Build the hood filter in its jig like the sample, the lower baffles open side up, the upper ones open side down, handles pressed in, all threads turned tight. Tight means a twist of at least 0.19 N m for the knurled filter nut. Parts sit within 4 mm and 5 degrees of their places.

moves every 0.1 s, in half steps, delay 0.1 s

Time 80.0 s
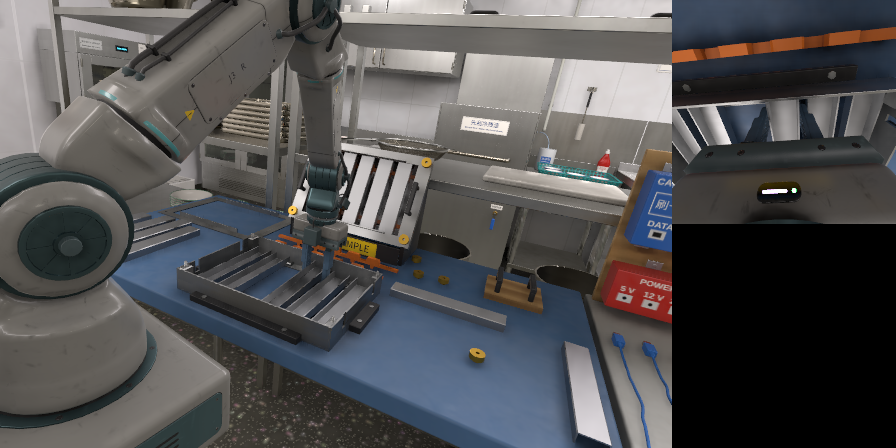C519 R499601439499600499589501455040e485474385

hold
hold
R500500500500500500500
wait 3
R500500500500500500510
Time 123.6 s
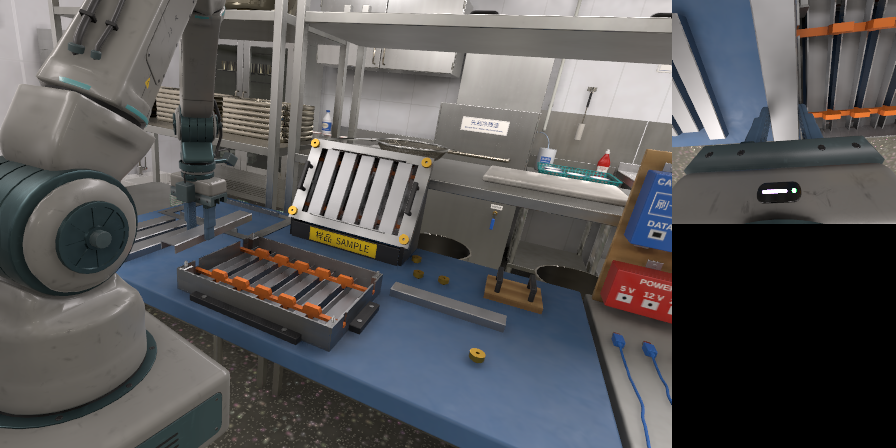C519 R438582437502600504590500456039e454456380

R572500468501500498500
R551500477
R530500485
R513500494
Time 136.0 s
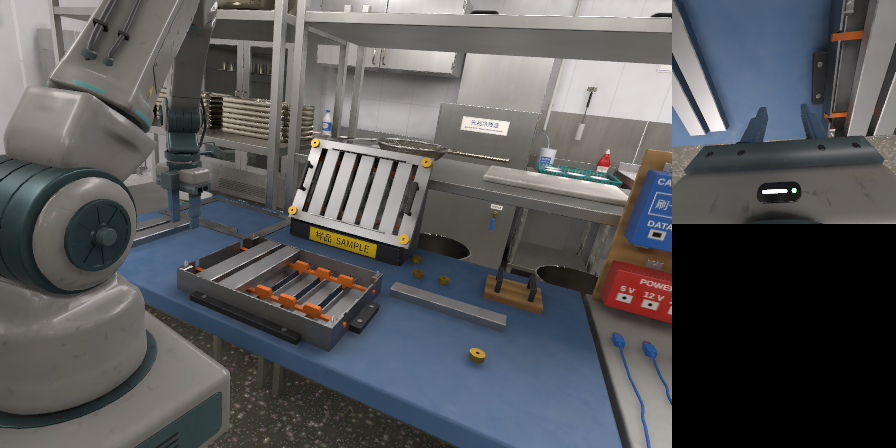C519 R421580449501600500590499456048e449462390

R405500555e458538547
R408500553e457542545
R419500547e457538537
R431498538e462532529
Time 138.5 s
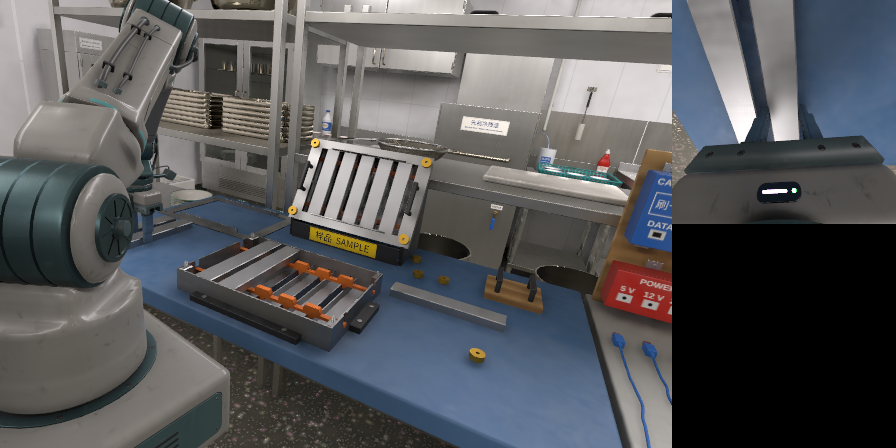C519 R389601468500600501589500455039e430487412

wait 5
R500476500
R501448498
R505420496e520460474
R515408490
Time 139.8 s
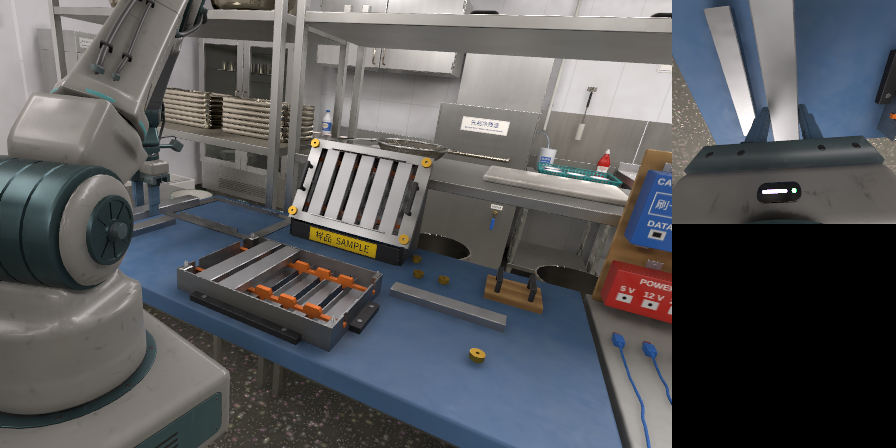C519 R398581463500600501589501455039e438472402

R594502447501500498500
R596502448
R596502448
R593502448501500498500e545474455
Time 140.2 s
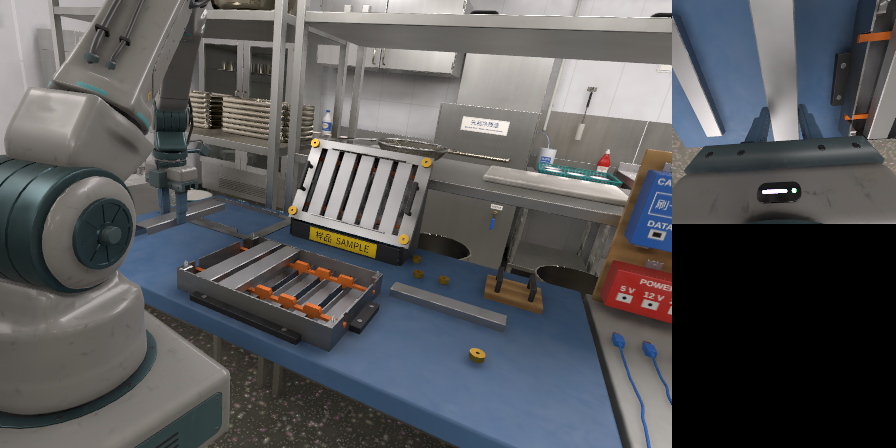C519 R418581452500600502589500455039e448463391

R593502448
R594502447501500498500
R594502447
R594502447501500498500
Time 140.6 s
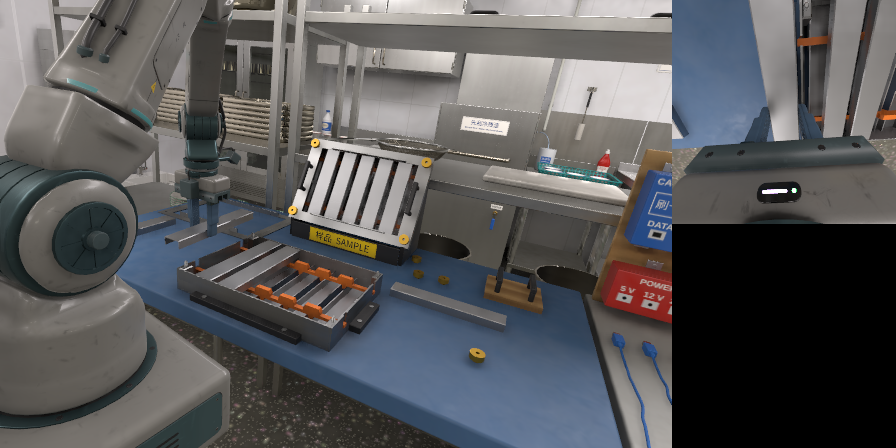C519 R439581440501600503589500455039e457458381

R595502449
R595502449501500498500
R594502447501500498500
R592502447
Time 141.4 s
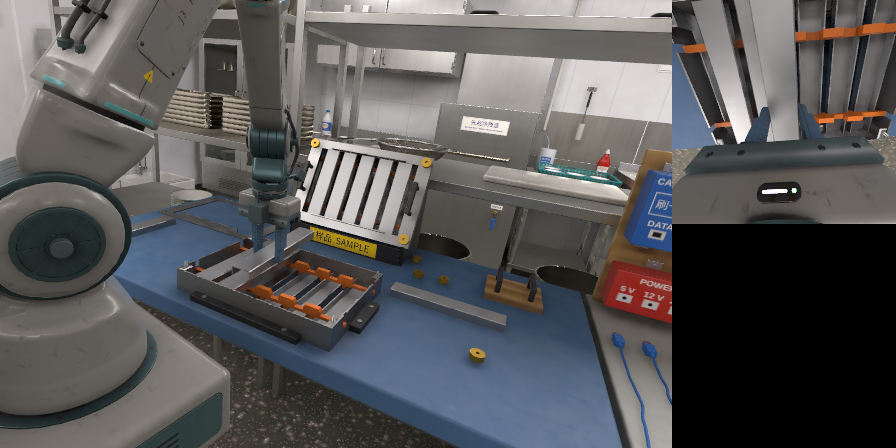C519 R477583419502600505590500455039e469453364

R513500494
hold
hold
hold
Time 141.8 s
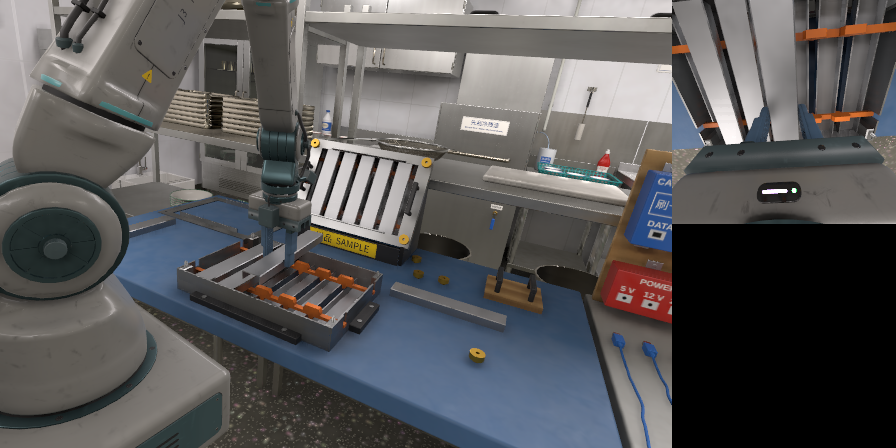C519 R480583417502600505589500455039e471453363

hold
R500514500
R502528501502500501500e520514517
R500534500e521516519
R499530497
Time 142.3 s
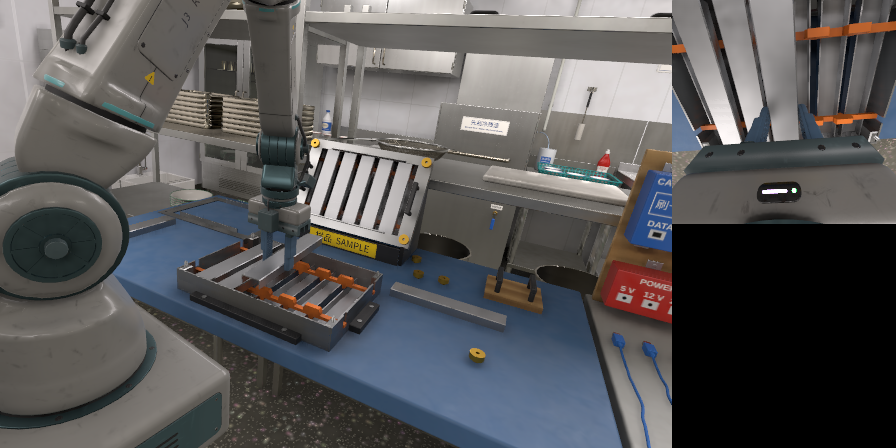C519 R480586417502600505590500455039e473454365

R497518494
R497508494
R497506494497500501500
R498510496494500503500
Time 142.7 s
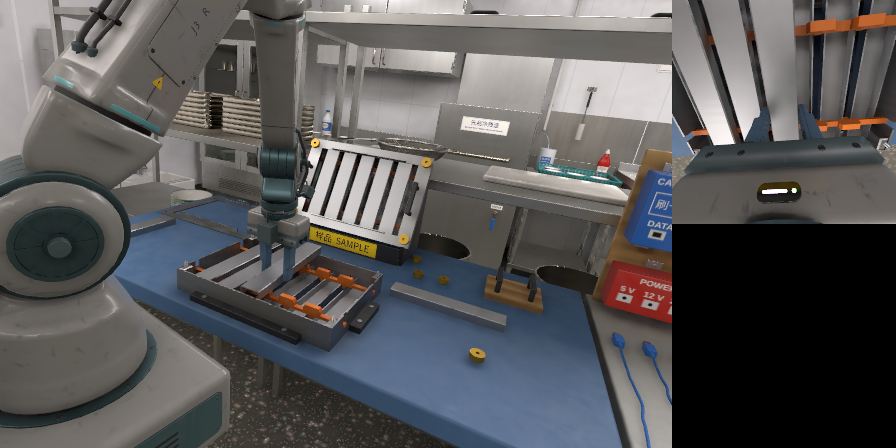C519 R480590416502600505589501455039e474456367

R500512500494500503500
R500512500495500501500
R500512500497500501500
R502514501
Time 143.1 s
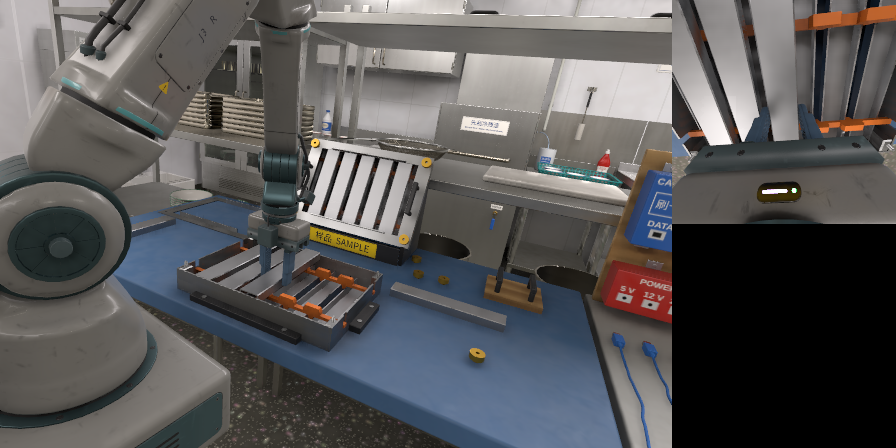C519 R480593416500600501590500455039e476458370

R502508501
hold
hold
R500502500500500500510
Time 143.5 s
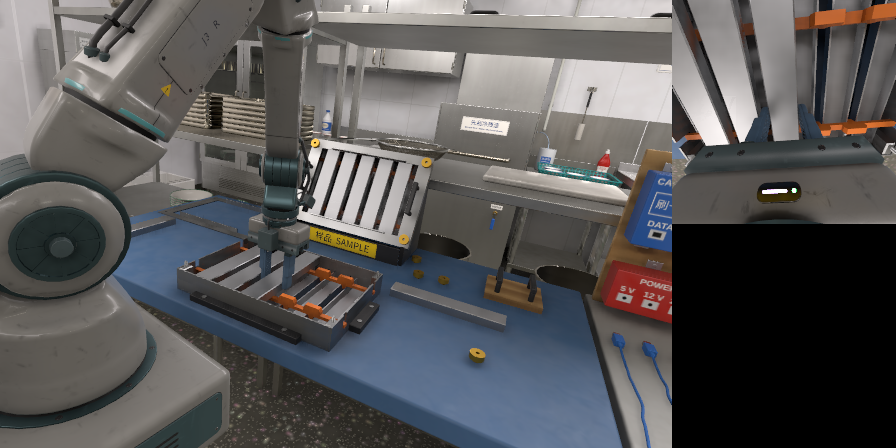C519 R480594416500600500589500455040e477460371

R500502500500500500504
hold
hold
hold
hold
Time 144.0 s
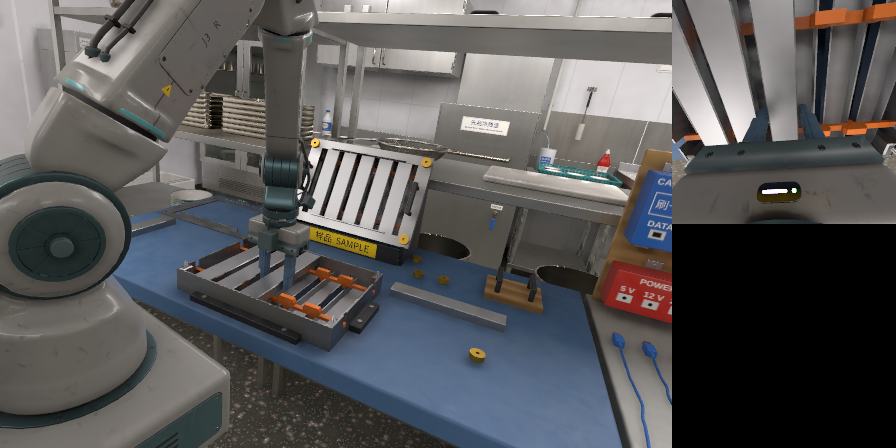C519 R480595416500600500589500455044e477460372

R500478500
R496452502
R481434509
R459434522
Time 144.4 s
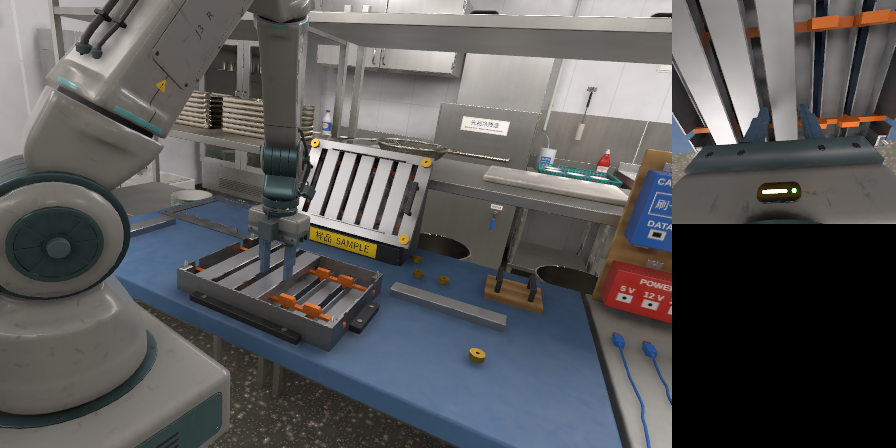C519 R479588416500600500589500455044e475457368

R435458536
R415484545500500500506
R408498550
R407500552
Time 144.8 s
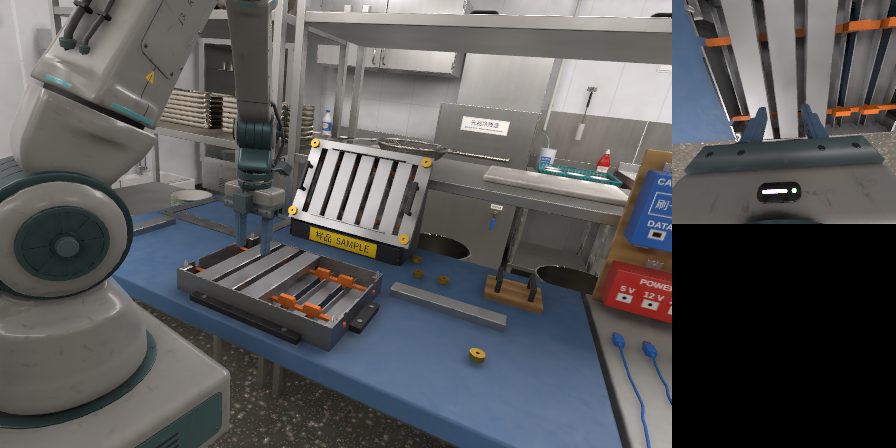C519 R464580425500600500589500455049e467453367

R408500550e477514542
R408500550
R408500550
R405498551
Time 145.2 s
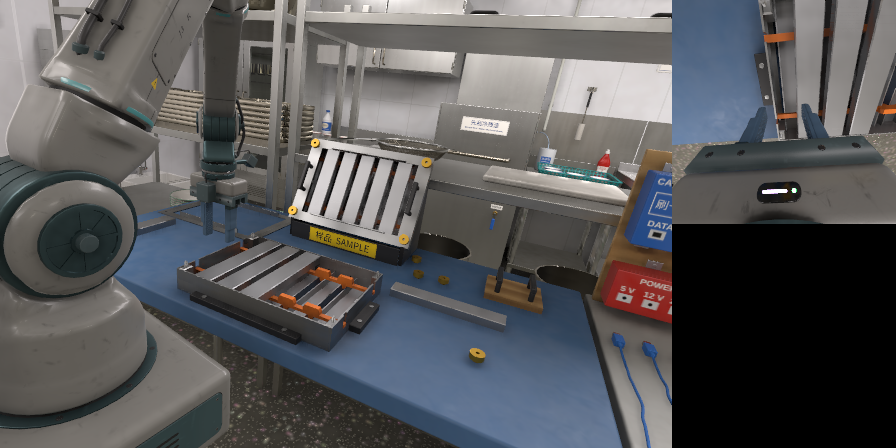C519 R444580435500600500589500455050e461456377

R406498549
R408500550
R409500548
R408500550
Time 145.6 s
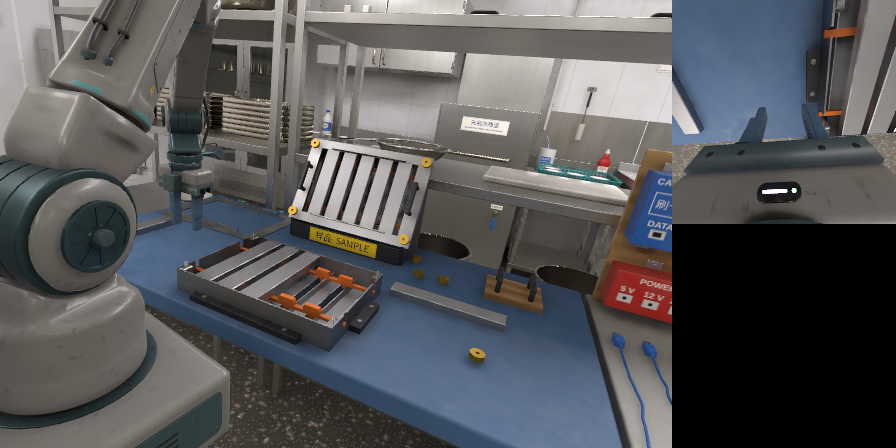C519 R423580446501600500589500455050e452461387

R408498550
R408498550
R409500548e460538544
R410500549
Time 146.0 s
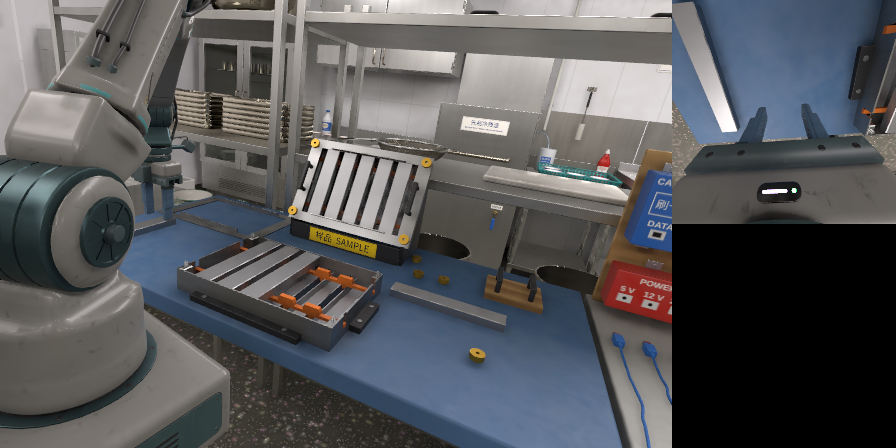C519 R403580457501600500589499455050e442467396

R410500549
R411498548
R423498540
R438500533
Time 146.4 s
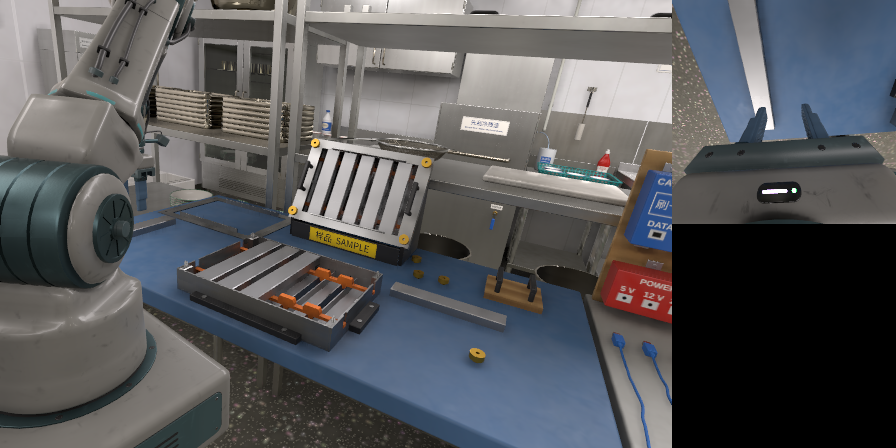C519 R384580468501600500589499455050e431477405

R459500522
R476500514
R489498507
hold
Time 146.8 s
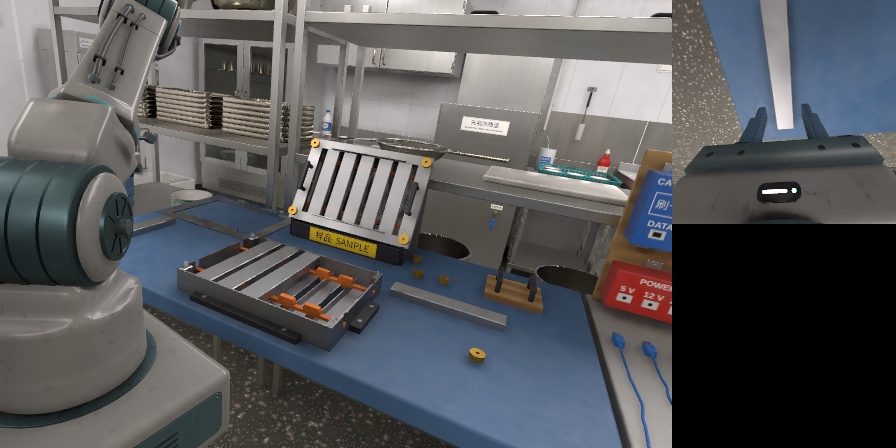C519 R376580472501600500590499455050e424483409

hold
hold
hold
R500518500
R500540500499502502500
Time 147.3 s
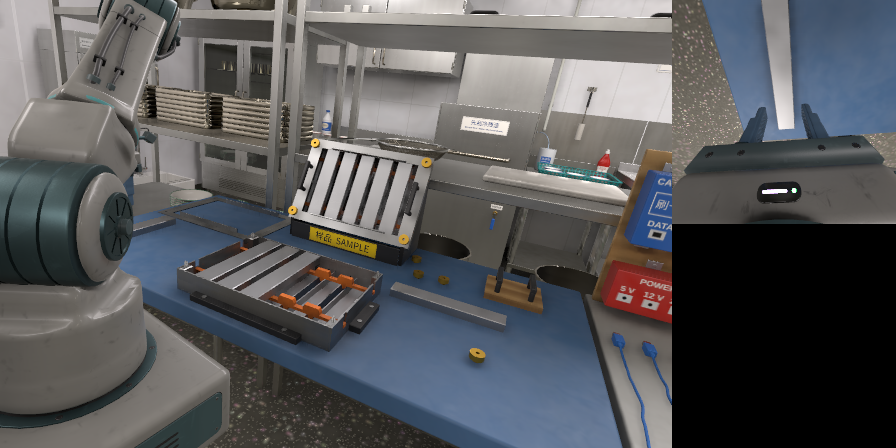C519 R376580472501600500589500455050e424483409

R500562500
R500572500
R498568499
R500556500e500530516
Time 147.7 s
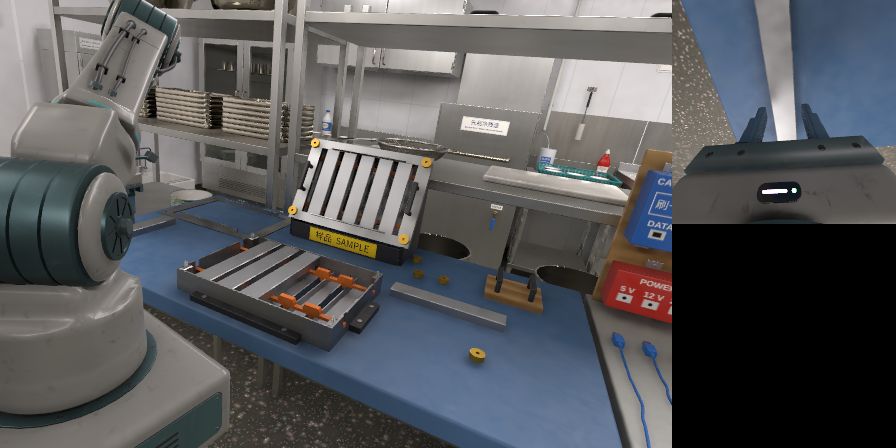C519 R376594472500600500589500454050e423489412

R500538500
R500522500
R500508500
R500502500
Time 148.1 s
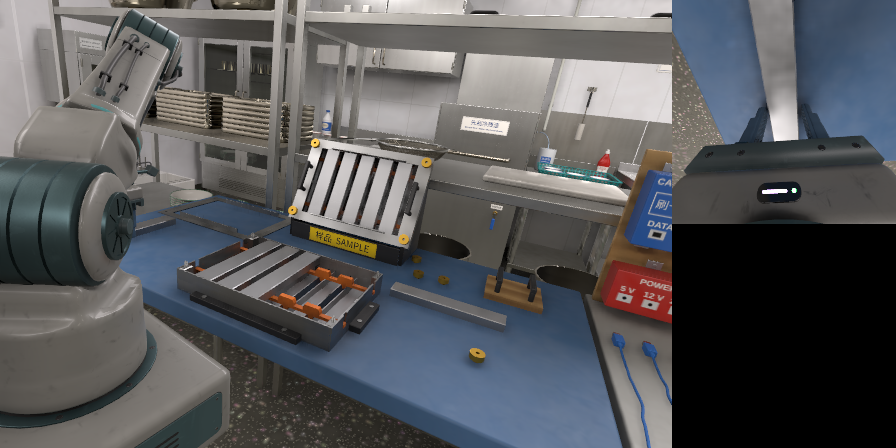C519 R375601472500600500589500455050e422494415

hold
R500500500502500501460
R500500500502500501460
R501500498500500500461
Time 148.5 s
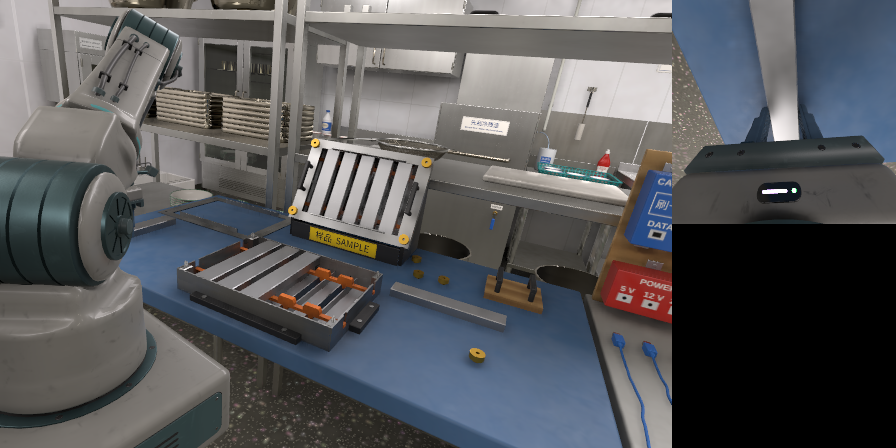C519 R375601472500600501589501455039e422494415

hold
hold
hold
R500476500
R500448500
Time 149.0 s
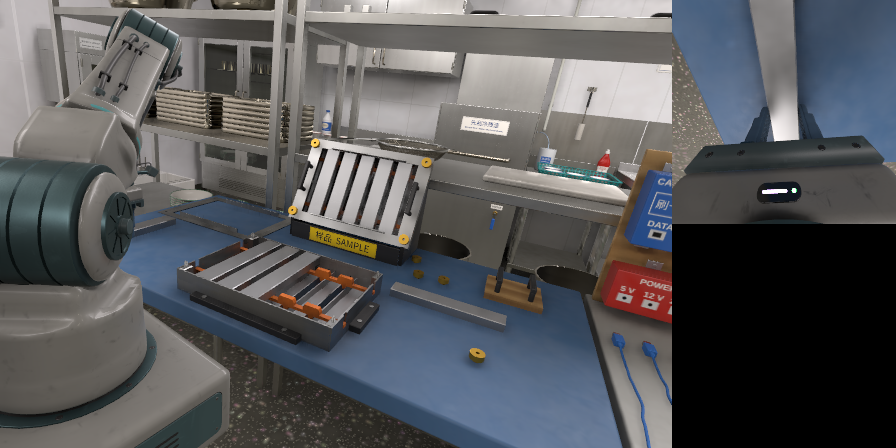C519 R375601472500600500589500455039e422494415

R506416497
R518406490
R548424475
R577456460
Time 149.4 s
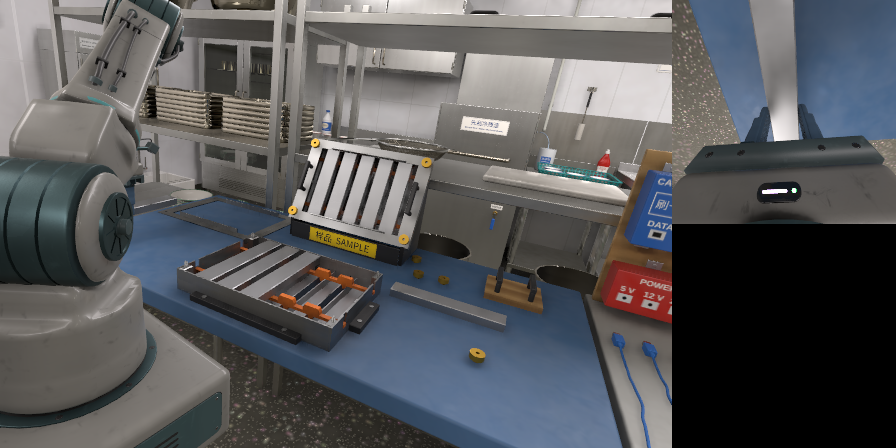C519 R378584471500600501589501455039e425485410

R593482453500500500500e563444461
R598496449501500498500e561452459
R598502449
R598502449
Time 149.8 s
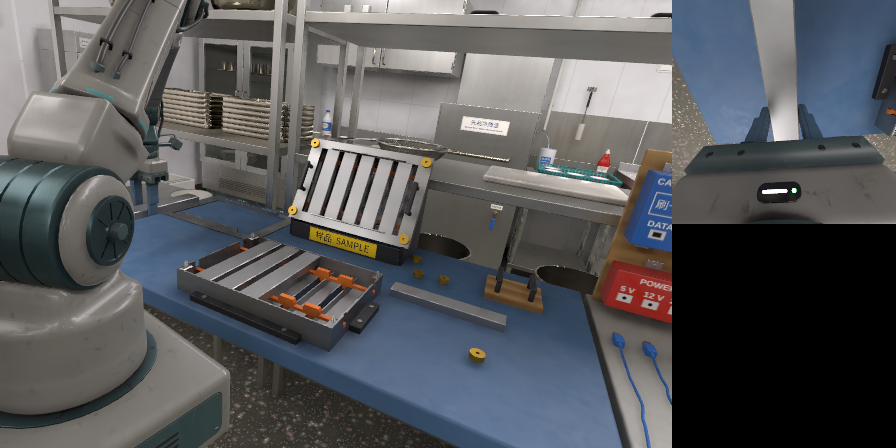C519 R398580460500600501589501455039e437472401

R598502449
R598502449501500498500
R598502449
R598502449
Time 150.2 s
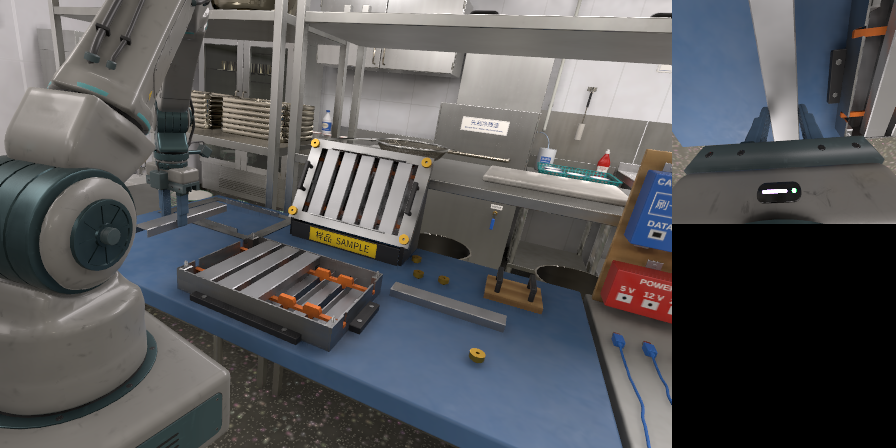C519 R420581449500600502589501455039e448463391

R600502450501500498500
R600502450e544478454
R598500449
R598502449
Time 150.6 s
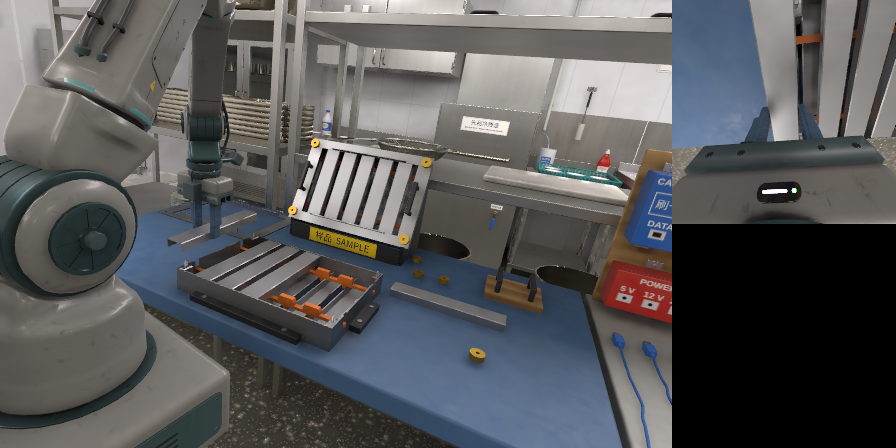C519 R441582438501600503589500455039e457458381

R598502449501500498500
R598502449
R598500449501500498500
R598502449
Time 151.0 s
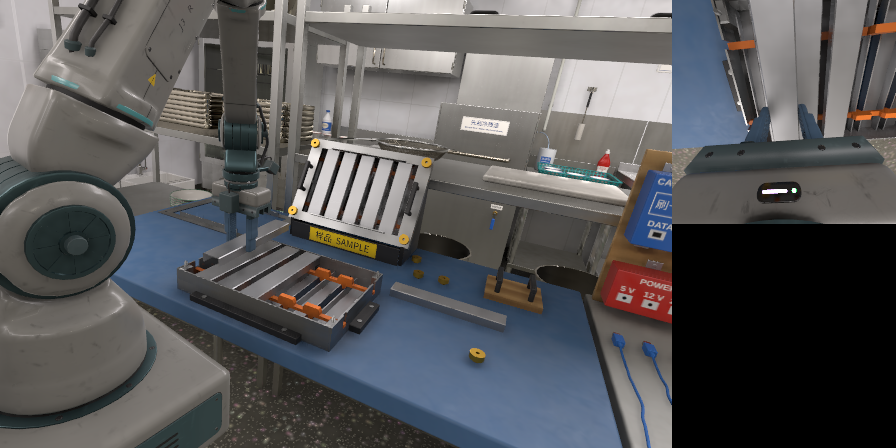C519 R462582427501600503589501455039e465455371

R598502449501500498500
R597502450
R585500455501500498500e537500461
R568500464e531502467
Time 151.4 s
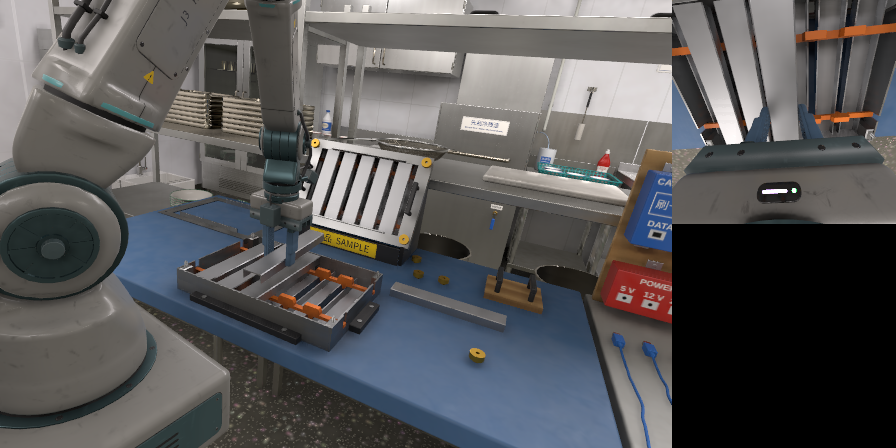C519 R483582416501600504589501455039e472453362

R548500475
R528500484
R514500492
hold
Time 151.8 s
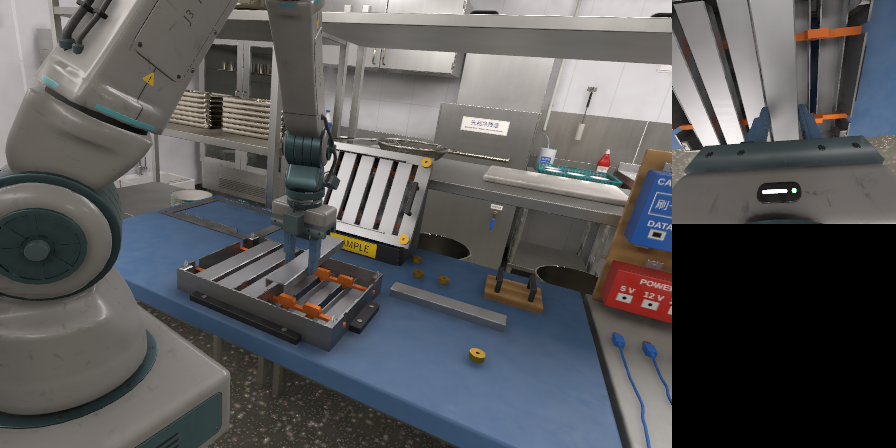C519 R492583411502600504589500455039e477454357

hold
hold
R499514502
R499528502
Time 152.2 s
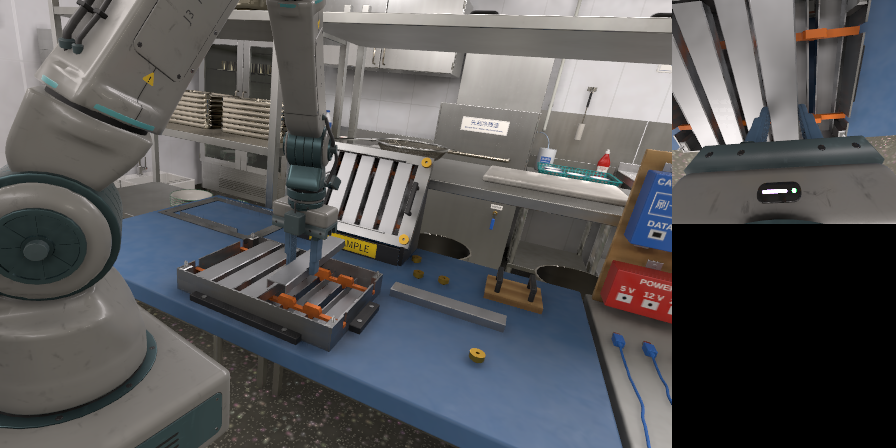C519 R492583411502600505589500455039e477454357

R500534500
R498530499
R498520496
R495510492
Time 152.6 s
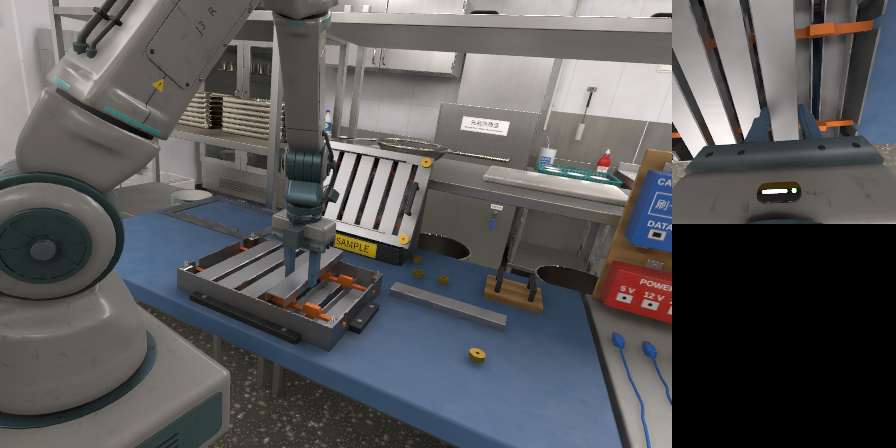C519 R492590411502600504589500455039e480457362

R497506494497500501500
R499508497496500502500
R502512501494500503500
R502512501
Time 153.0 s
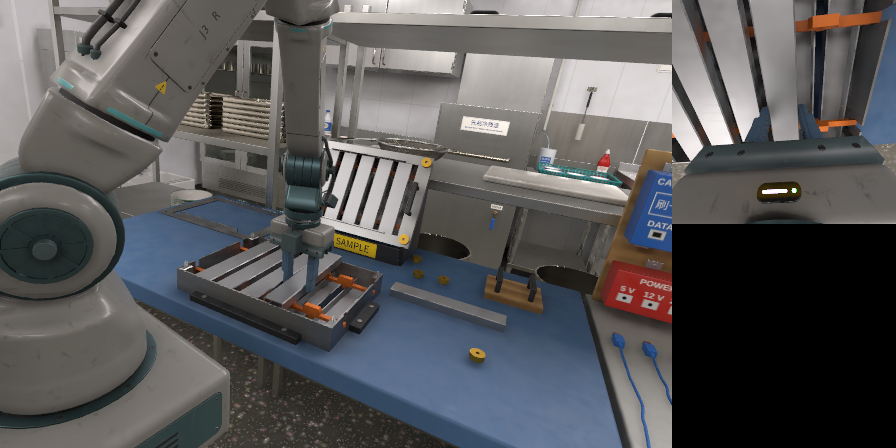C519 R492592410501600502589500455039e481458363

R500512500497500501500
R502512501
R502508501
hold
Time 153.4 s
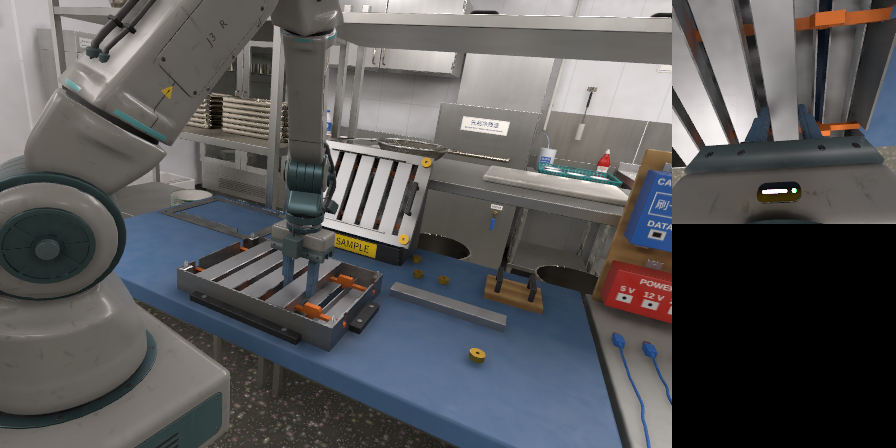C519 R492594410500600500589500455040e483460366

hold
R500500500
hold
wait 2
R500500500500500500510
